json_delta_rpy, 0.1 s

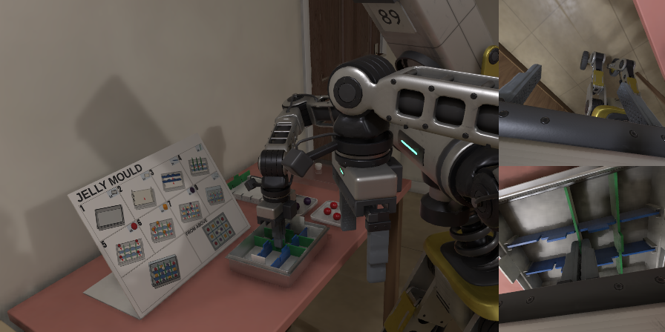R 350 -182 43, -1 0 -100, -59 -81 1, 2. L 289 282 315, 0 0 -100, 0 -100 0, 110. Base. Camera 441 780 647, -3 -92 -38, -99 7 -8

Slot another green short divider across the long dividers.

{"right": {"position": {"x": 0.0, "y": -0.1, "z": -1.6}, "grip": 0.00}}
